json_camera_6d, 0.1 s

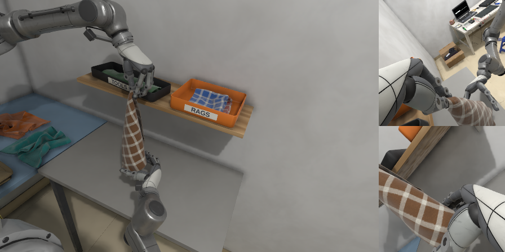R -195 132 775, -76 -34 56, 65 -36 67, 91, tips 10 -3 134, 25 104 136, 7 104 135, -12 105 131. L -167 -104 675, -15 84 53, -91 -32 26, 0, tips 17 -43 135, 27 -52 135, 8 -55 137, -12 -51 132. Base. Camera 752, 13 -81 -57
{"right": {"position": [-0.195, 0.132, 0.775], "rotation": [0.024, -0.869, -0.493, 0.648, -0.362, 0.670], "gripper": 0.091, "thumb": [0.010, -0.003, 0.134], "index": [0.025, 0.104, 0.136], "middle": [0.007, 0.104, 0.135], "ring": [-0.012, 0.105, 0.131]}, "left": {"position": [-0.167, -0.104, 0.675], "rotation": [-0.388, 0.442, -0.809, -0.910, -0.325, 0.259], "gripper": 0.000, "thumb": [0.017, -0.043, 0.135], "index": [0.027, -0.052, 0.135], "middle": [0.008, -0.055, 0.137], "ring": [-0.012, -0.051, 0.132]}, "base": [0.000, 0.000, 0.000]}

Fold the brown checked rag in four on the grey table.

{"right": {"position": [-0.197, 0.131, 0.776], "rotation": [0.024, -0.870, -0.493, 0.649, -0.362, 0.669], "gripper": 0.091, "thumb": [0.010, -0.003, 0.134], "index": [0.025, 0.104, 0.136], "middle": [0.007, 0.105, 0.135], "ring": [-0.012, 0.105, 0.131]}, "left": {"position": [-0.167, -0.104, 0.675], "rotation": [-0.388, 0.441, -0.809, -0.909, -0.325, 0.259], "gripper": 0.000, "thumb": [0.020, -0.068, 0.125], "index": [0.021, -0.040, 0.129], "middle": [0.006, -0.044, 0.132], "ring": [-0.012, -0.051, 0.132]}, "base": [0.000, 0.000, 0.000]}
